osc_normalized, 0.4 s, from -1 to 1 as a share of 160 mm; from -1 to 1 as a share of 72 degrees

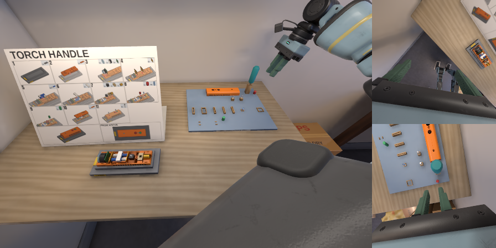R 469 -648 128, 16 26 -95, 84 -54 -1, 23. L 469 288 265, 0 0 -100, 0 -100 0, 110. Base. Head -34 48. Camera 219 -45 412, 55 -38 -74, -56 -83 0

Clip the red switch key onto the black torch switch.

[0.047, -0.037, -0.244, 0.003, -0.004, 0.000, 0.59, 0.000, 0.000, 0.000, 0.000, 0.000, 0.000, -1.00, 0.000, 0.000, 0.000, 0.000, 0.000]
